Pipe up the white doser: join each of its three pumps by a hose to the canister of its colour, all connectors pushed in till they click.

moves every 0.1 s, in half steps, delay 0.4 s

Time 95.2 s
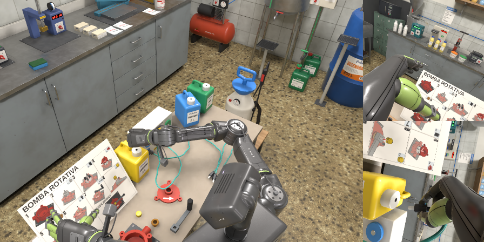C542 R458734482480561577403500475004t510532624i516557626m506545563r490543556l479542551e562714475 L430694366475551582597517519096t515512623i521394624m504394625r487393622l472396602e437723281

hold
hold
hold
hold
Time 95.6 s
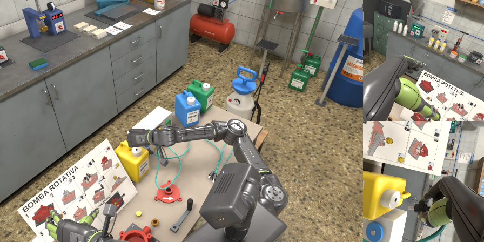C542 R458734482480561577403500475003t509532624i516557626m506545563r490543556l479542551e562714475 L430694366475551582597517519096t515512623i521394624m504394625r487393622l472396602e437723281

hold
hold
hold
hold
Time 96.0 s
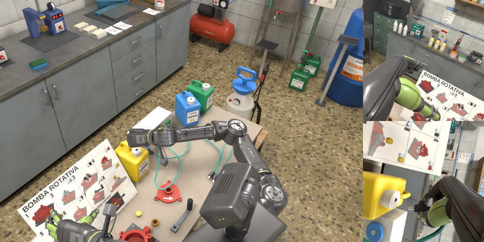C542 R458734482480561577403500475003t509532624i516557626m506545563r490543556l479542551e562714475 L430694366475551582597517519096t515512623i521394624m504394625r487393622l472396602e437723281

hold
Rt508523493i503480492
hold
hold
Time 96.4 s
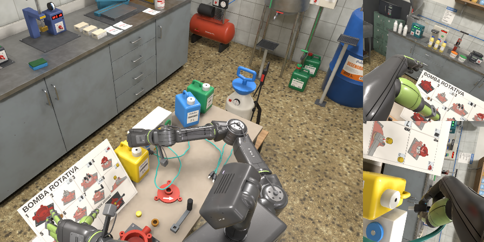C542 R458734482480561577403500475003t509532624i516557626m506545563r490543556l479542551e562714475 L430694366475551582597517519096t515512623i521394624m504394625r487393622l472396602e437723281

hold
hold
hold
hold
hold
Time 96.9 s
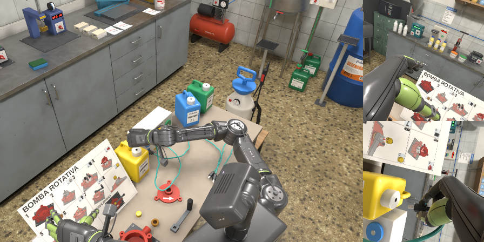C542 R458734482480561577403500475004t512533625i516558626m506545563r490543556l479542551e562714475 L430694366475551582597517519096t515512623i521394624m504394625r487393622l472396602e437723281

hold
hold
hold
hold
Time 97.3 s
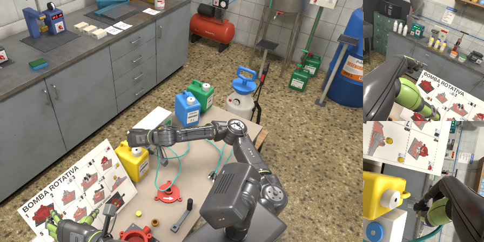C542 R458734482480561577403500475004t513533625i516558626m506545563r490543556l479542551e562714475 L430694366475551582597517519096t515512623i521394624m504394625r487393622l472396602e437723281

hold
hold
hold
hold
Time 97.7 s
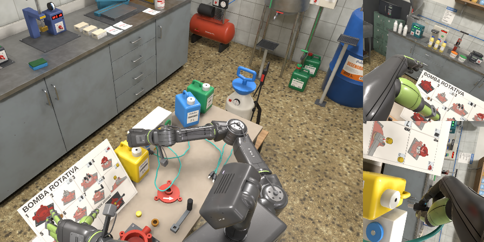C542 R458734482480561577403500475004t514532625i516558626m506545563r490543556l479542551e562714475 L430694366475551582597517519096t515512623i521394624m504394625r487393622l472396602e437723281

hold
hold
hold
hold
Rt502523492
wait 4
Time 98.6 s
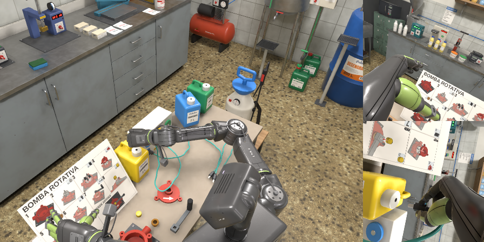C542 R458734482480561577403500475004t514532625i516558626m506545563r490543556l479542551e562714475 L430694366475551582597517519096t515512623i521394624m504394625r487393622l472396602e437723281

hold
hold
hold
hold
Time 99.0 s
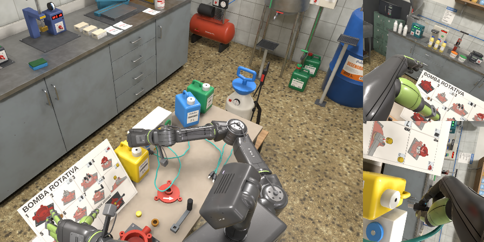C542 R458734482480561577403500475004t514532625i516558626m506545563r490543556l479542551e562714475 L430694366475551582597517519096t515512623i521394624m504394625r487393622l472396602e437723281

Rt501522492i504478491
hold
hold
hold
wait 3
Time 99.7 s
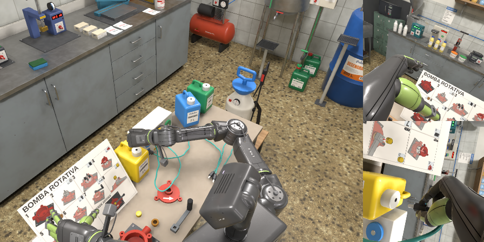C542 R458734482480561577403500475004t513532625i516558626m506545563r490543556l479542551e562714475 L430694366475551582597517519096t515512623i521394624m504394625r487393622l472396602e437723281

hold
hold
hold
hold
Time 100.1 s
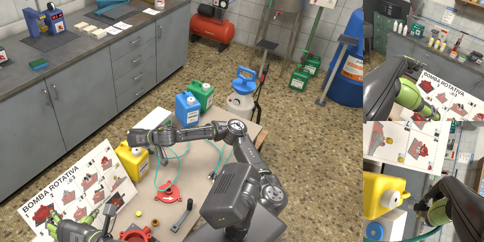C542 R458734482480561577403500475004t512533625i516558626m506545563r490543556l479542551e562714475 L430694366475551582597517519096t515512623i521394624m504394625r487393622l472396602e437723281

R501512498494500500500
R503524495490500501500
R503524497490500501500
R503518497492500500500
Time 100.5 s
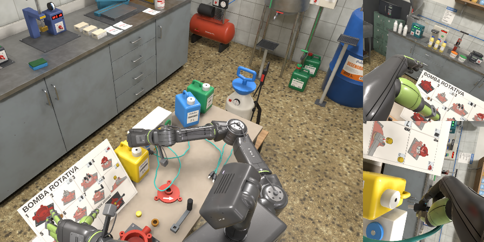C542 R458734482480561577403500475004t512533625i516558626m506545563r490543556l479542551e562714475 L430694366475551582597517519096t515512623i521394624m504394625r487393622l472396602e437723281

R503510497494500502500
hold
R504496499500500500500
hold
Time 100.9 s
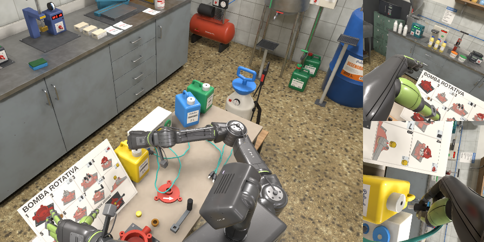C542 R458739481480565573403498475004t512533625i516558626m506545563r490543556l479542551e562716475 L430694366475551582597517519096t515512623i521394624m504394625r487393622l472396602e437723281

R502498501
R502498501
hold
hold
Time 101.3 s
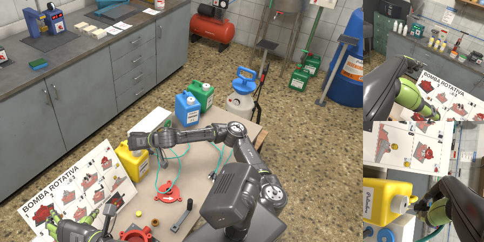C542 R458740481480567571403497475004t512533625i516558626m506545563r490543556l479542551e562717476 L430694366475551582597517519096t515512623i521394624m504394625r487393622l472396602e437723281

Rt504522492
hold
hold
hold
hold
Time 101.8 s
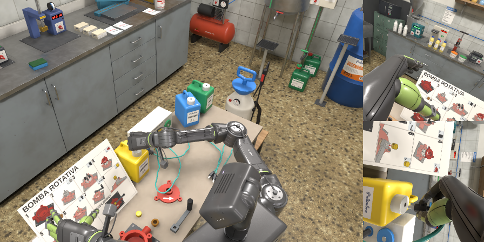C542 R458740481480567571403497475004t512533625i516558626m506545563r490543556l479542551e562717476 L430694366475551582597517519096t515512623i521394624m504394625r487393622l472396602e437723281

hold
hold
hold
R499504498
R497508497
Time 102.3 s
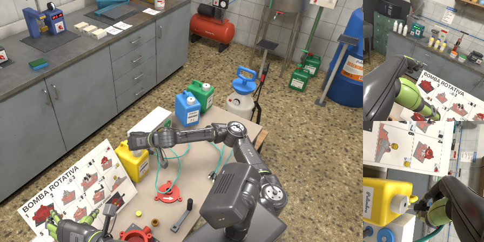C542 R458740481480567571403497475004t512533625i516558626m506545563r490543556l479542551e562717476 L430694366475551582597517519096t515512623i521394624m504394625r487393622l472396602e437723281

R499510496
R502508499
R504508501
R507508502
hold
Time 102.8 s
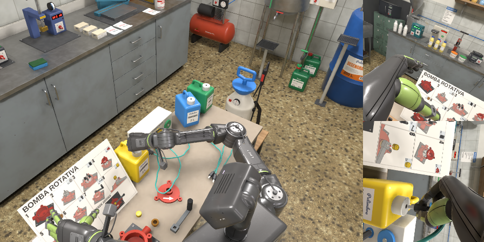C542 R457742480480567571403497475004t512533625i516558626m506545563r490543556l479542551e562718475 L430694366475551582597517519096t515512623i521394624m504394625r487393622l472396602e437723281

hold
hold
hold
R507506502t505525491i505475489
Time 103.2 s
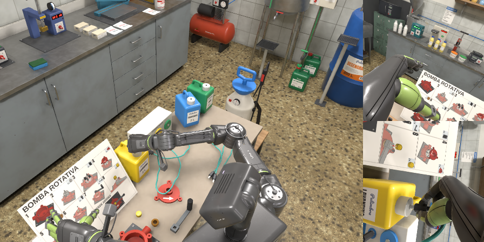C542 R458744481480567571403497475004t512533625i516558626m506545563r490543556l479542551e562719476 L430694366475551582597517519096t515512623i521394624m504394625r487393622l472396602e437723281

R509512504t506530488i506471486
R509514504t505531487i506470485
R507516504
R507520504
